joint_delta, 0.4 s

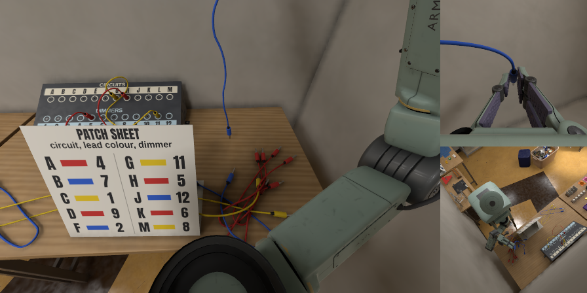R joints 64 98 -18 105 -113 60 -58, 661 -100 1494, 90 27 33, -31 -13 94, 15. Torso joints 583. Base. Head -2 47. Camera 236 -3 1312, 68 -2 -73, -3 -100 0

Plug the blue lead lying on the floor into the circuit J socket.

R437331391626290320490485 B500500500
